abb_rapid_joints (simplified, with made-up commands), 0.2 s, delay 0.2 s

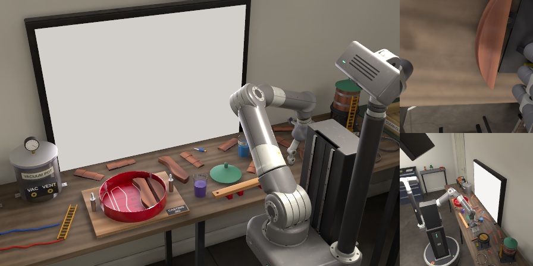R joints 86 53 -63 94 31 64 -4, -353 -469 75, -20 -2 -98, -97 -10 20, 135, tips 0 -80 176, 30 78 178, 0 78 179, -30 78 179. Torso joints 680. Base. Camera 776 955 1226, -34 -79 -51, -92 39 1
MoveAbsJ [86.4,53.3,-62.8,93.7,30.8,64.3,-4.4], v10, fine, tool0;
g_MoveTo 134.6;
Set_thumb [0.0,-80.3,175.7];
Set_index [30.3,77.7,178.4];
Set_middle [0.0,77.6,178.6];
Set_ring [-30.3,77.6,178.6];
Set_torso [679.9];
Set_base [0.0,0.0,0.0];

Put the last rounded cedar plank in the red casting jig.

MoveAbsJ [92.9,56.5,-58.5,88.9,31.3,69.7,-7.8], v150, fine, tool0;
g_MoveTo 135.2;
Set_thumb [0.0,-80.6,175.5];
Set_index [30.3,78.0,178.4];
Set_middle [0.0,78.0,178.6];
Set_ring [-30.3,77.9,178.5];
Set_base [-0.1,0.0,0.0];
